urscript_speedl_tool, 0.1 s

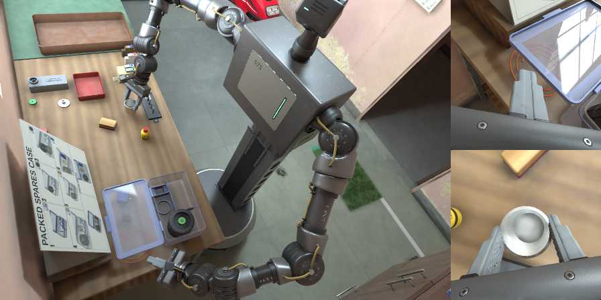R -160 1086 909, -24 91 -32, -80 0 61, 53. L 24 1045 223, -75 57 34, 42 0 91, 0. Base. Camera 1169, 21 81 55, 97 -26 0

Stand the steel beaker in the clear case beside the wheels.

speedl(in_tool([0.102, -0.064, -0.156, 0.00, 0.00, 0.00]), a=5) # right
rq_move(156) # right
speedl(in_tool([0.000, 0.000, 0.000, 0.00, 0.00, 0.00]), a=5) # left
rq_move(254) # left
set_base([0.000, 0.000, 0.00])
